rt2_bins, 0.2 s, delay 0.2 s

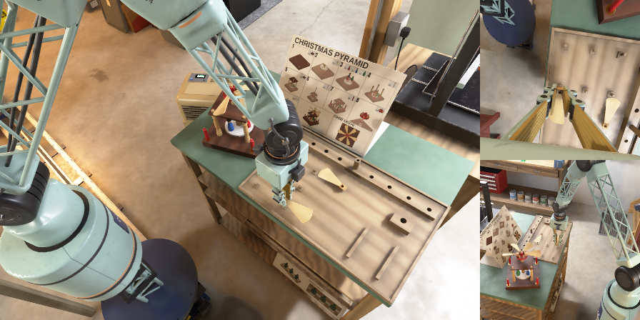R 538 -449 75, 0 -1 -100, 100 -2 0, 15. Base. Camera 194 -720 903, 36 47 -81, 66 -74 -13

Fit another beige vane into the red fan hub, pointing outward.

0 141 136 161 128 128 109 245 128 128 128
